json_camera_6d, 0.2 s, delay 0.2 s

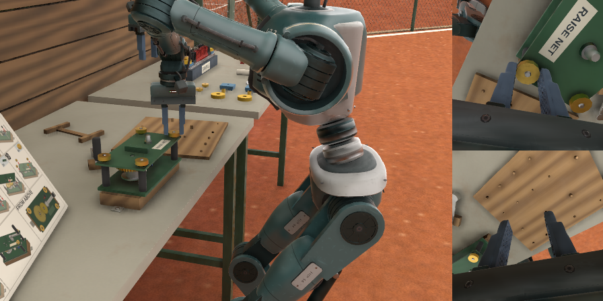R -231 -286 1592, -1 93 36, 58 -29 76, 42. L -135 -54 1379, -2 94 35, -100 2 -10, 28. Base. Camera 559, 2 -94 -35
{"right": {"position": [-0.231, -0.286, 1.592], "rotation": [-0.813, -0.217, 0.541, 0.582, -0.285, 0.761], "gripper": 0.042}, "left": {"position": [-0.135, -0.054, 1.379], "rotation": [0.098, 0.350, -0.932, -0.995, 0.019, -0.097], "gripper": 0.028}, "base": [0.000, 0.000, 0.000]}

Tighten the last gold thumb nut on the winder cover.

{"right": {"position": [-0.231, -0.286, 1.592], "rotation": [-0.813, -0.216, 0.541, 0.582, -0.285, 0.761], "gripper": 0.042}, "left": {"position": [-0.138, -0.054, 1.379], "rotation": [-0.525, 0.285, -0.802, -0.851, -0.197, 0.487], "gripper": 0.019}, "base": [0.000, 0.000, 0.000]}
